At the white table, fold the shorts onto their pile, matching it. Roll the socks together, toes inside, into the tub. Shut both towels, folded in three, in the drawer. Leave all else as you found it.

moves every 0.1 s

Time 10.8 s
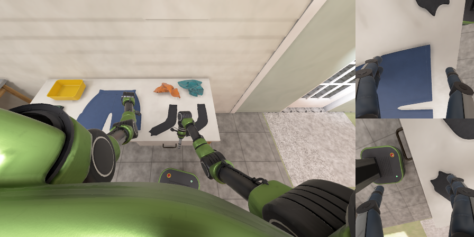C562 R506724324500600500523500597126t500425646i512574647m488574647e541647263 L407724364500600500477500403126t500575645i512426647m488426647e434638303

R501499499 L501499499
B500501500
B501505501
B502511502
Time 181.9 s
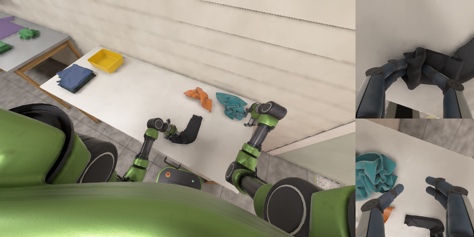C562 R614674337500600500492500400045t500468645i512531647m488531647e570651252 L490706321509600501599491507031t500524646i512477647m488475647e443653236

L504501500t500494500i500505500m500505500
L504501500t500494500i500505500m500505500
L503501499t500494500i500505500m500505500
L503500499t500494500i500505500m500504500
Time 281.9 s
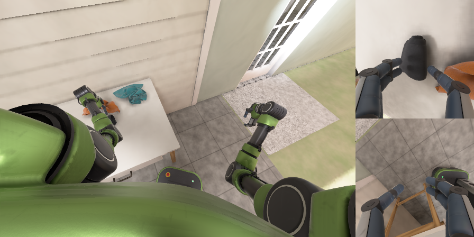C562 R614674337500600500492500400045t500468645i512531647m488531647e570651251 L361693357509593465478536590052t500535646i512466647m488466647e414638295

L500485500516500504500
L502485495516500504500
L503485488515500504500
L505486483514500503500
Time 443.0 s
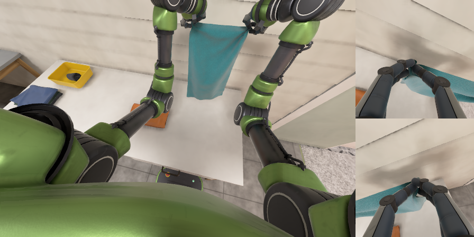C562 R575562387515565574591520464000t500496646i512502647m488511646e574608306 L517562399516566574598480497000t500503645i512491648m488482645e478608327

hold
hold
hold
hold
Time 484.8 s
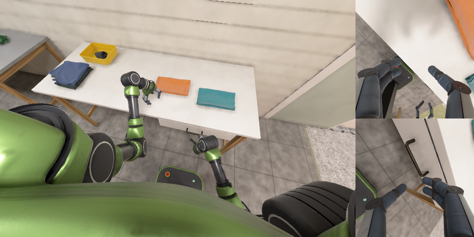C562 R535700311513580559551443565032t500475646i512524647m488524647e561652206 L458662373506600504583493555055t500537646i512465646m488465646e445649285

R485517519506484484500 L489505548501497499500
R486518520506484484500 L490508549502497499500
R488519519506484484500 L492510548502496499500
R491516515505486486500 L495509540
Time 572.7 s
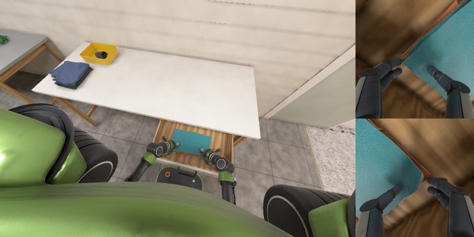C561 R546719288491599514554517418052t500465646i512534647m488534647e548643183 L490719301514599509584483552052t500535646i512466647m488466647e425644215

R502500496 L496500497
R503500496 L496500497
hold
hold
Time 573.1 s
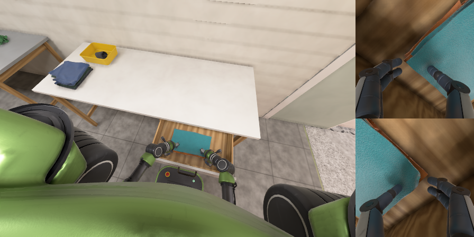C561 R547719286491599514554517418052t500465646i512534647m488534647e547643183 L489719300514599509584483552052t500535646i512466647m488466647e426643214

hold
hold
R502491499t500509500i500492500m500491500 L499493501
R503482499t500502500i500498500m500498500 L499486501
R503471499500498500500t500508498i500494499m500494499 L497475501
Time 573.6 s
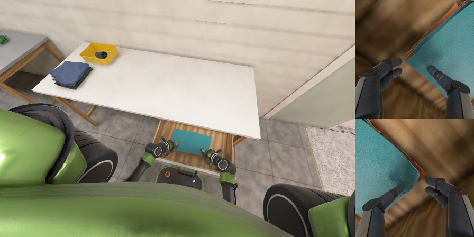C561 R548716286491599514554517418043t500469646i512530647m488530647e546642182 L488716300514599509584483552052t500535646i512466647m488466647e426643213

R502465499499495499500t500506500i500495500m500495500 L496467500
R501462499498489497500t500505500 L495462502499501501500
R500461498498483494500t500504500i500496500m500496500 L494461504499502502500
R500462497498479493500t500501500i500499500m500499500 L493462507498502503500
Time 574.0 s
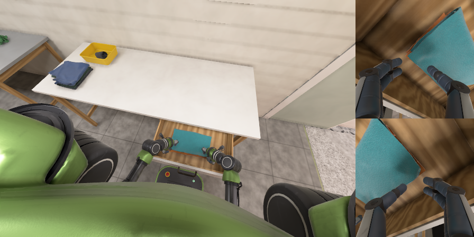C561 R548703286494599512566513426032t500475645i512525647m488525647e545642182 L487704301513599508585484550052t500535646i512466647m488466647e427642211

R499463496497478492500t500507498i500495499m500495499 L492462508498502503500
R499467495497478492500t500501500i500497500m500497500 L491462510498502503500
R498471494497478492500t500504499i500496499m500496499 L489463511498503503500
R498480493498478494500t500498501i500499500m500500501 L487464513498503503500
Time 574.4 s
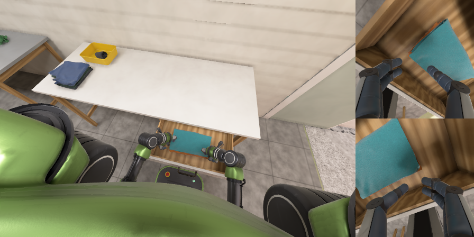C561 R548692284501600509583504445026t500479645i512522646m488521646e547644184 L483691304510599506587488548052t500535646i512466647m488466647e431643212

R497488493500478495500 L485466514498503503500
R495494492501478496500 L481469516499504503500
R494495491502477496500 L478472518499504503500
R492496488501477496500 L476475519499504502500
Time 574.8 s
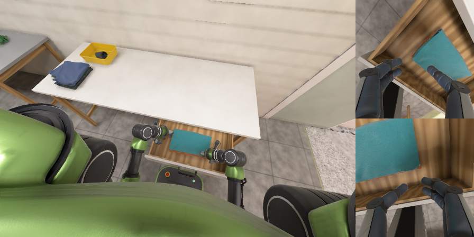C561 R546690281503599510595500468028t500477645i512522646m488522647e549644185 L477681309507600504589491545052t500535646i512466647m488466647e439647216

R491497487501477496500 L474478520499504502500
R489497485502477496500 L473480521499503502500
R488497484502477497500 L473482521499503502500
R487497483502477497500 L476485518499503502500
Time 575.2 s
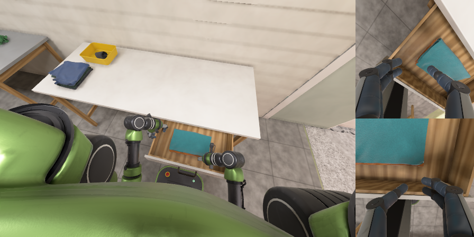C561 R543689276505599514600496495028t500477645i512522646m488522647e552643182 L468674316506600503591493542052t500535646i512466647m488466647e447651226

R487497483502477497500 L481489514
R487498483502477496500 L488494508
R487498483502478496500
R487499483501478496500
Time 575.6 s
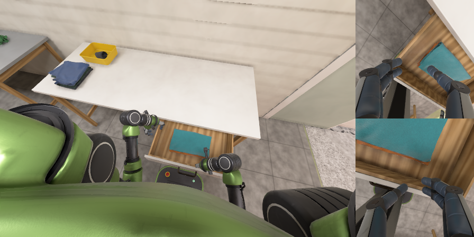C561 R538688270505598518597491521028t500477645i512522646m488522647e558641179 L464672319505600502591494540052t500535646i512466647m488466647e449652232

R487499484501478496500 L500499500
R487499485502477496500
R487499486502477496500
R485501485503478495500
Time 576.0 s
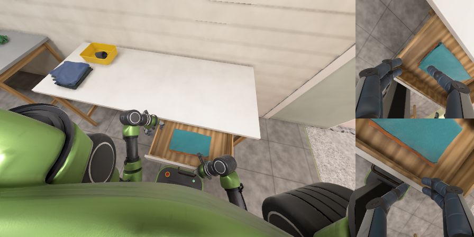C561 R535688266505598521590486542028t500477645i512522646m488522647e567640179 L464672319505600502591494540052t500535646i512466647m488466647e449652232

R483504484504478493500
R481507483505479492500
R481510484505479492500
R481513484505479492500
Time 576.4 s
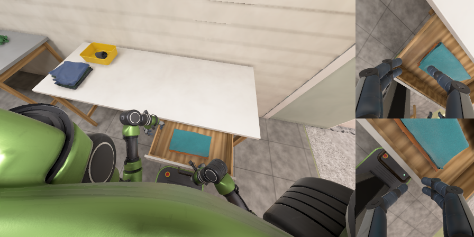C561 R528690260508596528573475564028t500477645i512522646m488522647e583639184 L464672319505600503591494540052t500535646i512466647m488466647e449652232

R480515485505479492500
R481516486505479492500
R482516488505479492500
R484516490505479492500
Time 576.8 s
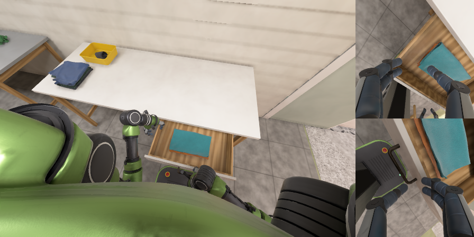C561 R522695256509593536552465578028t500477645i512522646m488522647e594641197 L464672319505600502591495540052t500535646i512466647m488466647e449652232

R484517492506479492500
R482525493507480490500
R480532494507482489500
R483533495507486490500
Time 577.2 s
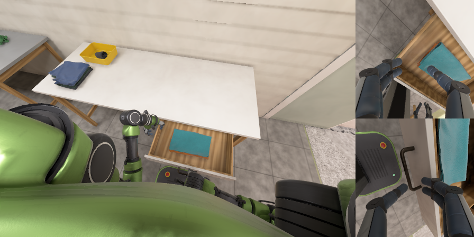C561 R516704254511588546529453584028t500477645i512522646m488522647e596644211 L464672319505600502591495540052t500535646i512466647m488466647e448652232

R488527497505489492500
R494517498503493495500
hold
R500502499
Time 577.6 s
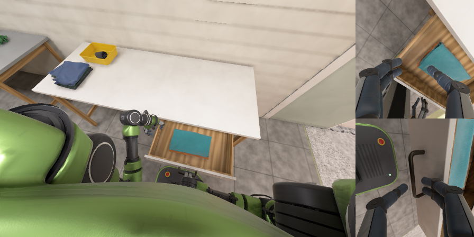C561 R514710254512586550519449584028t500477645i512522646m488522647e593646217 L464672319505600502591494540052t500535646i512466647m488466647e449652232

hold
hold
R500503501501500500500t500502499m500497499
R500507502t500507498i500496499m500493498
R501512504502500500500t500502499i500499500m500497499
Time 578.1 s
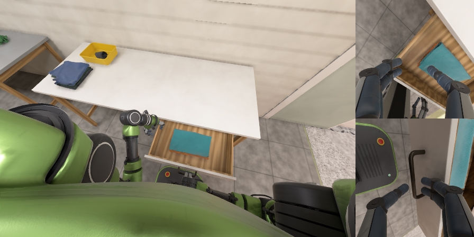C561 R514711254512586550519448583022t500481644i512520646m488519646e593646218 L464672319505600502591494540052t500535646i512466647m488466647e449652232

R501515506502500500500t500506498i500495499m500494498
R501517507503500500500t500499500i500500501m500500501
R501518507503500500500t500498502m500502501
R501516506
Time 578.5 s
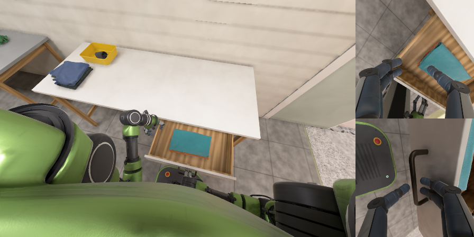C561 R514717257512584553519446582021t500480645i512520646m488518646e592647217 L464672319505600502591494540052t500535646i512466647m488466647e449652232

R501512504502500500500
R500507502t500499500
Rm500501500
hold
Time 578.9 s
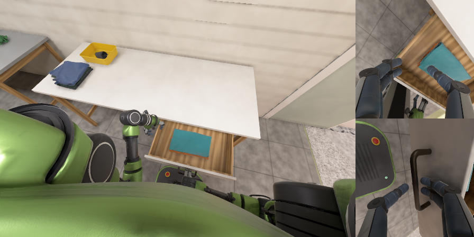C561 R514719258512583554519445581024t500479645i512520647m488520647e592647217 L464672319505600502591494540052t500535646i512466647m488466647e449652232

hold
Rt500504500i500496500m500496500
Ri500495500m500495500
Rt500505500i500495500m500495500
Rt500505500i500495500m500495500
Rt500505500i500495500m500495500
